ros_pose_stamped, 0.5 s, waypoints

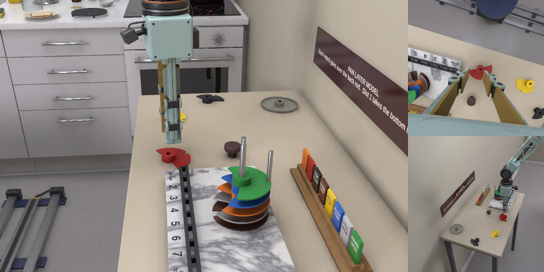R 738 22 971, 0 -1 -100, -19 98 -1, 46. Base. Camera 779 -788 1377, 3 88 -47, 100 -4 0
pose: {position: {x: 0.7377, y: 0.0218, z: 0.9706}, orientation: {x: -0.098, y: 0.995, z: -0.007, w: 0.001}}
gripper: {position: 0.0458}
base: {forward: 0.0000, left: 0.0000, turn_left: 0.000}

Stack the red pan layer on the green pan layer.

pose: {position: {x: 0.7291, y: 0.0369, z: 0.9335}, orientation: {x: -0.089, y: 0.996, z: 0.000, w: 0.000}}
base: {forward: 0.0001, left: -0.0001, turn_left: 0.000}
